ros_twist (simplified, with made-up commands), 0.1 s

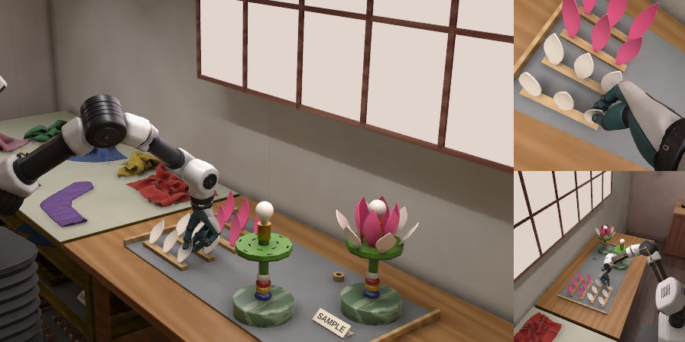R 477 -403 62, -47 28 -84, 85 -12 -51, 0, tips 15 39 125, 24 51 126, 6 52 125, -10 40 62, -21 40 56. Base. Camera -716 -1785 915, 68 65 -33, 69 -72 1

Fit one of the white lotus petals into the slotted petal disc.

twist: {linear: {x: 0.005, y: 0.001, z: 0.071}, angular: {x: 0.00, y: 0.00, z: 0.00}}
gripper: {position: 0.000}
thumb: {thumb_x: 0.000, thumb_y: 0.000, thumb_z: 0.000}
index: {index_x: 0.000, index_y: 0.000, index_z: 0.000}
middle: {middle_x: 0.002, middle_y: 0.010, middle_z: 0.010}
ring: {ring_x: 0.000, ring_y: 0.010, ring_z: -0.007}
little: {little_x: -0.002, little_y: 0.000, little_z: -0.010}
cmd_vel: {linear: {x: 0.000, y: 0.000}, angular: {z: 0.00}}
